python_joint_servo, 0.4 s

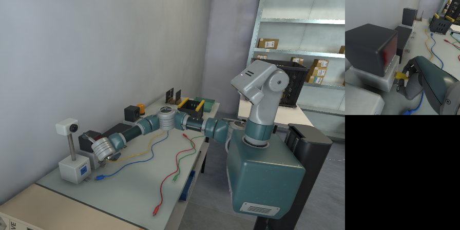R joints 90 21 -101 74 -126 106 -17, 672 -165 39, 45 -14 -88, -23 -97 3, 6, tips 18 32 106, 18 61 108, 6 45 64, -10 43 57, -22 41 51. Torso joints 657. Base. Camera 252 550 630, 12 -91 -39, -99 -15 5
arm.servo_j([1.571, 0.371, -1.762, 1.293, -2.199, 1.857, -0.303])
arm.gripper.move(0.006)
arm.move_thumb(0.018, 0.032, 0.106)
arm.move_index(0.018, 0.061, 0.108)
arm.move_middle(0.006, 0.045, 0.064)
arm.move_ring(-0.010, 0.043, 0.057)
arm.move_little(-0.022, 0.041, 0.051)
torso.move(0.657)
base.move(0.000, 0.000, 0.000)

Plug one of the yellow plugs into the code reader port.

arm.servo_j([1.565, 0.329, -1.759, 1.192, -2.197, 1.842, -0.321])
arm.gripper.move(0.000)
arm.move_thumb(0.020, 0.048, 0.098)
arm.move_index(0.022, 0.043, 0.097)
arm.move_middle(0.006, 0.045, 0.063)
arm.move_ring(-0.010, 0.043, 0.056)
arm.move_little(-0.021, 0.041, 0.051)
